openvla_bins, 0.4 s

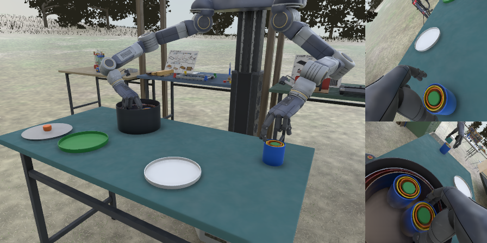R -240 -44 1178, 0 95 32, 87 16 -46, 65, tips 16 8 125, 24 88 125, 6 88 125, -10 43 56, -22 42 51. L 325 44 865, 0 95 32, 92 -13 38, 96, tips 15 11 124, 24 -104 125, 6 -104 125, -9 -40 66, -21 -39 59. Base. Camera 426, 0 -95 -32

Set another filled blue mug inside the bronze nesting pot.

128 128 128 128 127 128 190 127 113 129 129 137 128 128 137 128 128 128 128 128 128 128 127 152 136 128 130 128 169 128 116 129 128 141 128 128 142 128 128 128 128 128 128 128 128 128 128
